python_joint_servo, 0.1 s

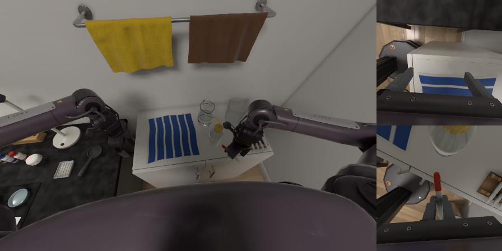R joints 60 68 -81 130 -82 -21 117, 312 -240 462, 0 0 -100, 54 -84 0, 13. L joints 83 60 -100 110 -76 -8 50, 417 260 472, 0 0 -100, 100 0 0, 110. Torso joints 796. Base. Camera 124 -8 1045, 54 -6 -84, -11 -99 0
right.servo_j([1.043, 1.187, -1.412, 2.273, -1.432, -0.366, 2.039])
right.gripper.move(0.013)
left.servo_j([1.457, 1.041, -1.744, 1.929, -1.333, -0.147, 0.870])
left.gripper.move(0.110)
torso.move(0.796)
base.move(0.000, 0.000, 0.000)

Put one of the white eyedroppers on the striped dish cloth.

right.servo_j([1.183, 1.039, -1.569, 2.276, -1.436, -0.368, 2.061])
right.gripper.move(0.010)
left.servo_j([1.456, 1.041, -1.744, 1.927, -1.332, -0.147, 0.869])
